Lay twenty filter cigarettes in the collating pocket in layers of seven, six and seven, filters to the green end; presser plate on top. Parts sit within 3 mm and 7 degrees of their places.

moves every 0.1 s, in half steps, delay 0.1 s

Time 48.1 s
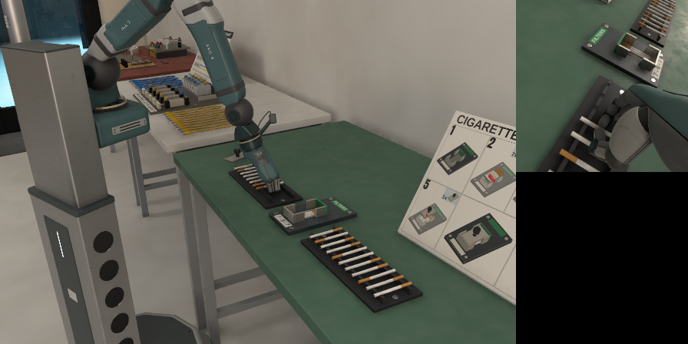C523 R508647567511586550535544417000t518537607i519555608m506543574e454509575

Rt500503500i500500499
Rt500500499i501498499
Rt500501498i501497498m500500498
R500494500m501500497
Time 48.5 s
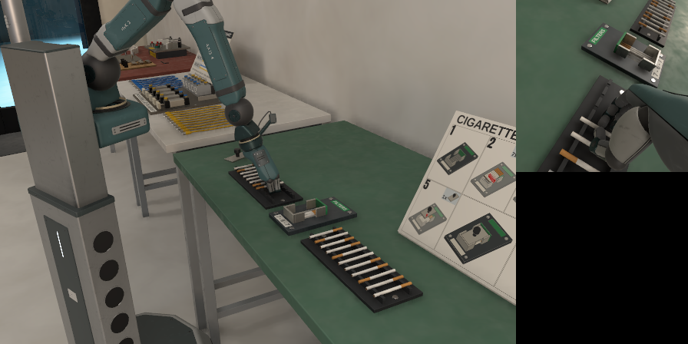C523 R508646567511586550535544417000t518538607i519554608m506544574e454509575

R500488500
R500480500i500497499m500500497
R500476500m500500497
R500478500
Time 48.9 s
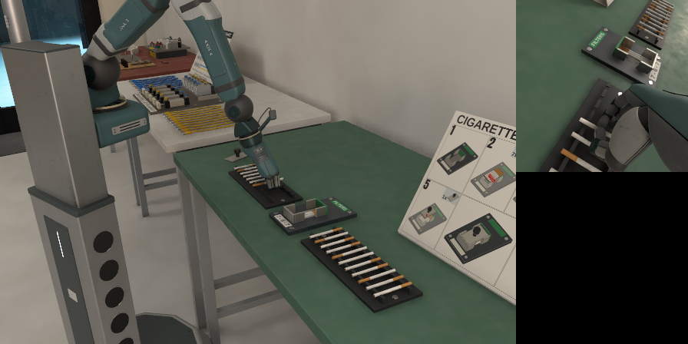C523 R508643567511586550535544417000t518537606i519553608m506544570e453507576

R500480500
R500486500
R500492500
hold
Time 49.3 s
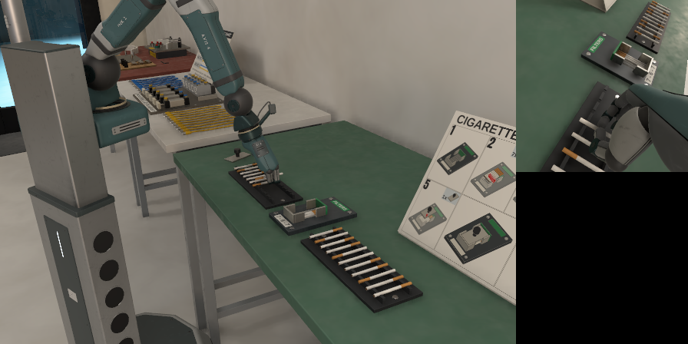C523 R507640567511586550535544417000t518537606i519553608m507544569e450505577

hold
hold
R502498498498494502500
R503496495496488503500
R506494491495480505500
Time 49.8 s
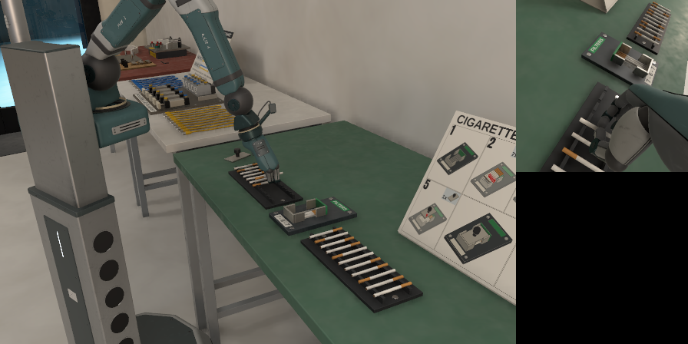C523 R508639567509586550536543417000t518537606i519553608m507544569e450504577

R510494486494472509500
R513494479492460512500
R516494475490450514500
R519496472489436516500
